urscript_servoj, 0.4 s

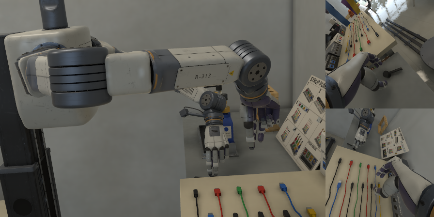R joints 101 63 -104 93 119 -57 -44, 560 -280 274, 0 -1 -100, 42 91 -1, 35, tips 14 21 124, 24 72 125, 6 72 125, -10 40 66, -22 39 60. L joints 61 37 -85 92 93 -51 -48, 485 56 59, 0 0 -100, 5 100 0, 53, tips 15 -13 124, 24 -81 125, 6 -81 126, -10 -40 66, -21 -39 60. Torso joints 722. Base. Camera 402 -1110 587, -5 96 -26, 100 3 -9
servoj([1.7625, 1.0920, -1.8096, 1.6144, 2.0825, -0.9995, -0.7701]) # right
rq_move(161) # right
set_thumb([0.014, 0.021, 0.124]) # right
set_index([0.024, 0.072, 0.125]) # right
set_middle([0.006, 0.072, 0.125]) # right
set_ring([-0.010, 0.040, 0.066]) # right
set_little([-0.022, 0.039, 0.060]) # right
servoj([1.0643, 0.6372, -1.4840, 1.6062, 1.6314, -0.8843, -0.8448]) # left
rq_move(115) # left
set_thumb([0.015, -0.013, 0.124]) # left
set_index([0.024, -0.081, 0.125]) # left
set_middle([0.006, -0.081, 0.126]) # left
set_ring([-0.010, -0.040, 0.066]) # left
set_little([-0.021, -0.039, 0.060]) # left
set_torso([0.722])
set_base([0.000, 0.000, 0.0000])

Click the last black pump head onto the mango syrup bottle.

servoj([1.7622, 1.0917, -1.8094, 1.6135, 2.0830, -0.9998, -0.7708]) # right
set_thumb([0.015, 0.021, 0.124]) # right
set_middle([0.006, 0.073, 0.125]) # right
set_little([-0.021, 0.039, 0.059]) # right
servoj([1.0426, 0.6148, -1.4853, 1.5651, 1.6288, -0.8715, -0.8716]) # left
rq_move(194) # left
set_thumb([0.015, -0.028, 0.124]) # left
set_index([0.024, -0.064, 0.125]) # left
set_middle([0.006, -0.063, 0.126]) # left
set_little([-0.022, -0.039, 0.059]) # left
set_base([0.000, 0.000, -0.0001])
